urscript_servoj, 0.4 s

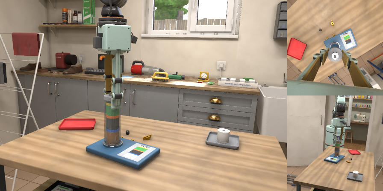R joints 15 36 111 0 32 -31, 714 -188 1035, 0 0 -100, 27 -96 0, 57. Torso joints 220. Base. Camera 689 -975 1220, 16 96 -21, 99 -16 3
servoj([0.2679, 0.6305, 1.9452, -0.0028, 0.5672, -0.5423])
rq_move(172)
set_torso([0.220])
set_base([0.000, 0.000, 0.0000])

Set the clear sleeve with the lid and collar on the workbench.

servoj([0.2679, 0.5570, 1.9115, -0.0024, 0.6743, -0.5427])
rq_move(180)
set_base([0.000, 0.000, 0.0002])
